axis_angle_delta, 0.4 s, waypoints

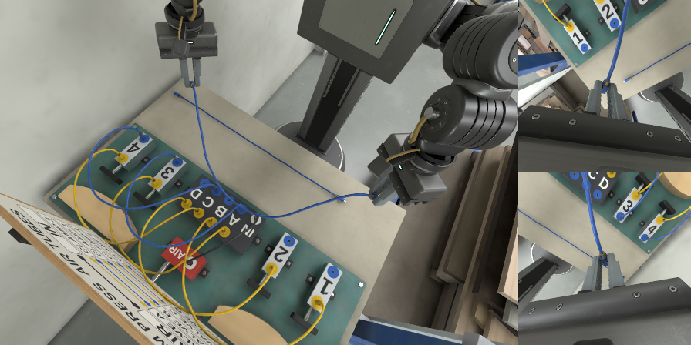R 589 -198 322, 13 1 -99, 78 -62 10, 12. L 576 272 321, 14 4 -99, -72 -69 -13, 12. Base. Camera 865 160 768, -37 -20 -91, -59 80 7

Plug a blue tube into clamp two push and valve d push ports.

right position: 6.0 5.8 0.7; rotation: 0.49 -0.63 -0.61 26.9; gripper: 0.0
left position: 6.0 -5.4 0.6; rotation: -0.42 -0.66 0.62 27.9; gripper: 0.0
base: 0.0 0.0 0.0
